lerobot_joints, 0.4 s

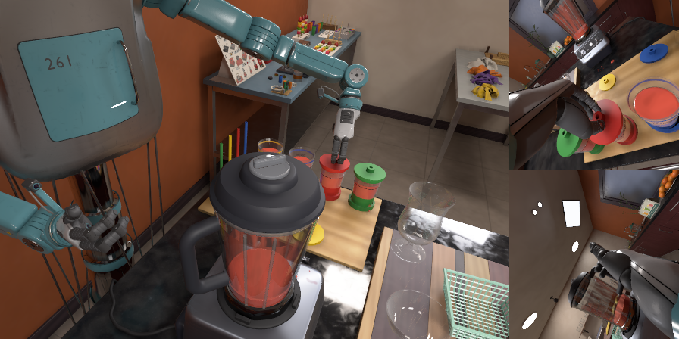R joints -15 13 -24 98 19 39 90, 380 -107 298, 46 73 51, 82 -57 8, 0, tips 65 95 80, 23 80 105, 5 84 111. L joints 43 50 -34 34 100 -76 -96, 446 500 137, 1 -1 -100, -50 87 -1, 13, tips 15 -32 123, 21 -62 125, 4 -59 124. Torso joints 570. Base. Camera 793 -310 651, -51 65 -56, 76 64 5
{"right_j1.pos": -14.8, "right_j2.pos": 12.6, "right_j3.pos": -24.0, "right_j4.pos": 98.2, "right_j5.pos": 19.2, "right_j6.pos": 39.3, "right_j7.pos": 89.9, "right_grip.pos": 0, "right_thumb_x.pos": 64.5, "right_thumb_y.pos": 95.5, "right_thumb_z.pos": 79.7, "right_index_x.pos": 23.3, "right_index_y.pos": 80.4, "right_index_z.pos": 105.2, "right_middle_x.pos": 5.0, "right_middle_y.pos": 84.2, "right_middle_z.pos": 110.8, "left_j1.pos": 43.2, "left_j2.pos": 49.7, "left_j3.pos": -34.0, "left_j4.pos": 33.9, "left_j5.pos": 99.6, "left_j6.pos": -76.1, "left_j7.pos": -96.5, "left_grip.pos": 14, "left_thumb_x.pos": 15.2, "left_thumb_y.pos": -32.2, "left_thumb_z.pos": 123.4, "left_index_x.pos": 21.3, "left_index_y.pos": -61.7, "left_index_z.pos": 124.8, "left_middle_x.pos": 3.8, "left_middle_y.pos": -59.0, "left_middle_z.pos": 123.8, "t1.pos": 570.2, "forward.pos": 0.0, "left.pos": 0.0, "turn_left.pos": 0.0}

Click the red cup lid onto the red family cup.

{"right_j1.pos": -15.0, "right_j2.pos": 12.8, "right_j3.pos": -23.9, "right_j4.pos": 98.6, "right_j5.pos": 19.3, "right_j6.pos": 39.3, "right_j7.pos": 89.9, "right_grip.pos": 0, "right_thumb_x.pos": 63.9, "right_thumb_y.pos": 95.7, "right_thumb_z.pos": 79.6, "right_index_x.pos": 23.4, "right_index_y.pos": 80.4, "right_index_z.pos": 105.3, "right_middle_x.pos": 4.9, "right_middle_y.pos": 84.8, "right_middle_z.pos": 110.7, "left_j1.pos": 41.2, "left_j2.pos": 53.5, "left_j3.pos": -36.9, "left_j4.pos": 41.6, "left_j5.pos": 102.9, "left_j6.pos": -74.4, "left_j7.pos": -92.1, "left_grip.pos": 0, "left_thumb_x.pos": 17.1, "left_thumb_y.pos": -46.1, "left_thumb_z.pos": 119.3, "left_index_x.pos": 20.6, "left_index_y.pos": -51.7, "left_index_z.pos": 121.8, "left_middle_x.pos": 4.0, "left_middle_y.pos": -57.2, "left_middle_z.pos": 122.5, "t1.pos": 569.8, "forward.pos": 0.0, "left.pos": 0.0, "turn_left.pos": 0.0}
